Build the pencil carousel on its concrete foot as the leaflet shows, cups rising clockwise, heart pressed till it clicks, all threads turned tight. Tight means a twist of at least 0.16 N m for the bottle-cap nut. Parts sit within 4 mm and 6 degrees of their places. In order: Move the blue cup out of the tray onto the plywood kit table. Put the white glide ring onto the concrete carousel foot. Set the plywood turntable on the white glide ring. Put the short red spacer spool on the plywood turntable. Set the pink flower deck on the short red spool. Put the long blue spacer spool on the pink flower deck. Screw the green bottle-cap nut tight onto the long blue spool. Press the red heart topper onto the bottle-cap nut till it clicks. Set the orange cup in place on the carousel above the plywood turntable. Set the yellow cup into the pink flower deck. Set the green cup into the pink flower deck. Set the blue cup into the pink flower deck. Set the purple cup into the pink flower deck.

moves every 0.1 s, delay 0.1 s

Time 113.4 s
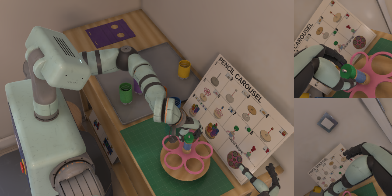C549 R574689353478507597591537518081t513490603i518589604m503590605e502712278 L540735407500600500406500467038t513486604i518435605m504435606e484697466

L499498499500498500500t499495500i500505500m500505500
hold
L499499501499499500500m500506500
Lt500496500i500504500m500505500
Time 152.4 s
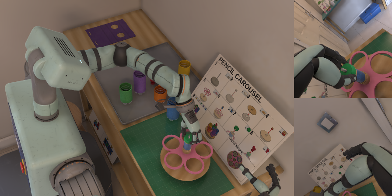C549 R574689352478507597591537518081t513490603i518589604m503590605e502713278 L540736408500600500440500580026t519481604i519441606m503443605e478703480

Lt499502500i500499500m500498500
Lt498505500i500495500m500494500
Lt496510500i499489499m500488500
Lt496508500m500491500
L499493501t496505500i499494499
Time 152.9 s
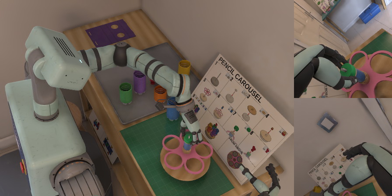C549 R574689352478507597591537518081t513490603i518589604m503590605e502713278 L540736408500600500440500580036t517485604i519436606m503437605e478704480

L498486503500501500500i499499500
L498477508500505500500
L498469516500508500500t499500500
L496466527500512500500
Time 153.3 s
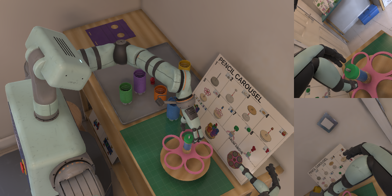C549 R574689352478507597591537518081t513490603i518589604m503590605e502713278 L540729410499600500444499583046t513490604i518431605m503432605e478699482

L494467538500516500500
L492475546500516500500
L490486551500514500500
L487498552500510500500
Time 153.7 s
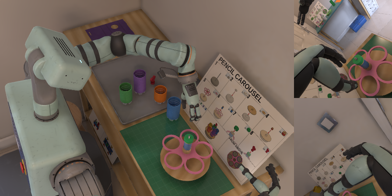C549 R574689352478507597591537518081t513490603i518589604m503590605e502713278 L539718424500600500461500592046t513490604i518431605m503432605e475696487

L485508551500505500500
L484517549500500501500
L483522548501496501500
L483525546501493500500
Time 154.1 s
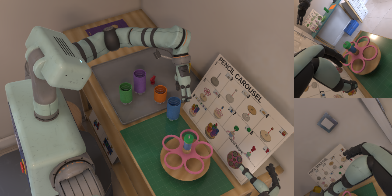C549 R574689352478507597591537518081t513490603i518589604m503590605e502713278 L533721447500600500470500595046t513490604i518431605m503432605e466700499

L483525544500491500500
L482525544500489501500
L482526545500488501500
L482525545500486500500
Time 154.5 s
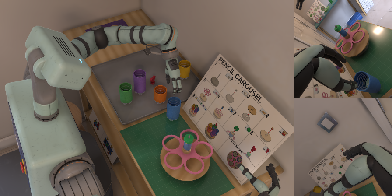C549 R574689352478507597591537518081t513490603i518589604m503590605e502713278 L527733467500600500457500590046t513490604i518431605m503432605e452708510

L482523545501485500500
L482521546501484500500
L482521546500483500500
L482521546500483500500
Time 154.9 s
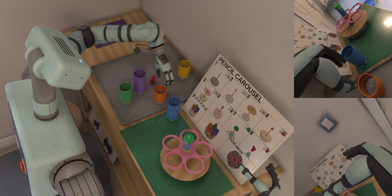C549 R574689352478507597591537518081t513490603i518589604m503590605e502713278 L519745490500600500435500576046t513490604i518431605m503432605e432714519

L483520546500483500500
L485519543500483500500
L487518537501485500500
L490515525501490500500
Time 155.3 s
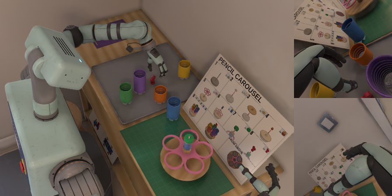C549 R574689353478507597591537518081t513490603i518589604m503590605e502713278 L512754510500600499418500557046t513490604i518431605m503432605e421716521

L493512515500494500500
hold
L499501501501499500500
hold
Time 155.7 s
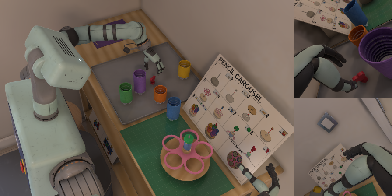C549 R574689353478507597591537518081t513490603i518589604m503590605e502713278 L510759515500600500413500550046t513490604i518431605m503432605e419717521

hold
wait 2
L499498500
L500498500
hold
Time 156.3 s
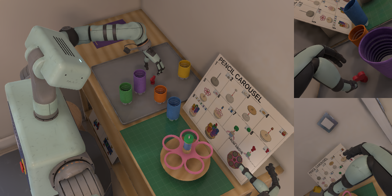C549 R574689353478507597591537518081t513490603i518589604m503590605e502713278 L510759515500600500413500550046t513490604i518431605m503432605e419717521

L499498499
hold
hold
L498507500499499500500t500494500i500506500m500505500
L498516500499498500500t500488500i500511500m500511500
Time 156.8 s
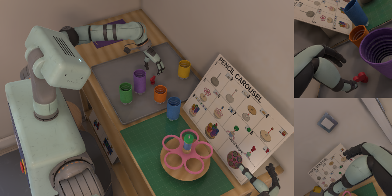C549 R574689353478507597591537518081t513490603i518589604m503590605e502713278 L510759515500600500413500550046t513490604i518431605m503432605e419717521

L499521500t500497500i500504500m500503500
L499523500500499499500t500489498i500506499m500503499
L499519500t499500500i500502500m500502500
L499512499t500497500i500505500m500504500
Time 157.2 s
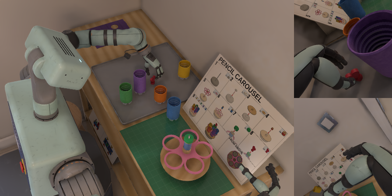C549 R574689353478507597591537518081t513490603i518589604m503590605e502713278 L510769515500600499412500548030t513481604i518439605m503438605e419723520

L499505499t500498501
Lt501494499i500504499m500501500
Lt502479494i500513496m500506498
Lt500497499i500502499m500501500
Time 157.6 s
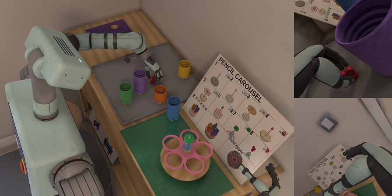C549 R574689353478507597591537518081t513490603i518589604m503590605e502713278 L510772515500600499412501548024t513478604i518443605m503442605e419724519

Lt500497500i500502500m500502500
L499499500t499510503i500494502m500502501
L499500500i500495502m500503501
Li500496501m500504501
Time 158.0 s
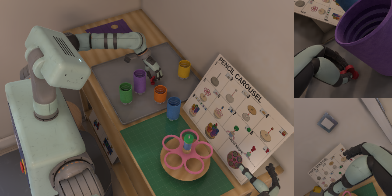C549 R574689353478507597591537518081t513490603i518589604m503590605e502713278 L510772515500600499412501548014t513472603i518447604m503444605e419724519

Lm500504500
Lm500505500
Lm500505500
Lm500505500
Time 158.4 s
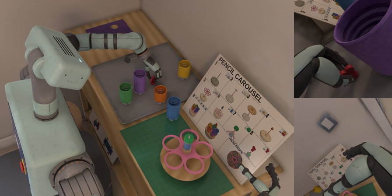C549 R574689353478507597591537518081t513490603i518589604m503590605e502713278 L510772515500600499412501548019t513478605i518443605m503450605e419724519

Lm500505500
Lm500505500
Lt500498500i500501500m500501500
Lt500493499i500504499m500501499
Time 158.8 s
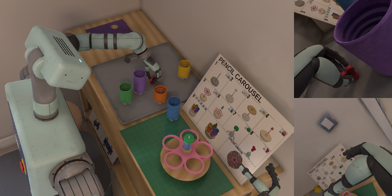C549 R574689353478507597591537518081t513490603i518589604m503590605e502713278 L510772515500600499412501548016t513478605i518443605m503456606e419724519

Lt500497500i500502500m500503500
Lt500495500i500504500m500503500
Lt500496500
Lt500499500i500504500m500501500
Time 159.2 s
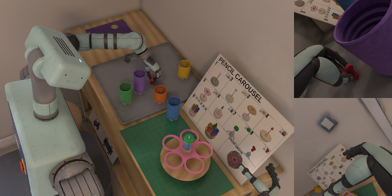C549 R574689353478507597591537518081t513490603i518589604m503590605e502713278 L510772515500600499412501548009t513474605i518446605m503457606e419724519

Lt500501500i500505500
hold
Li500505500
Li500505500
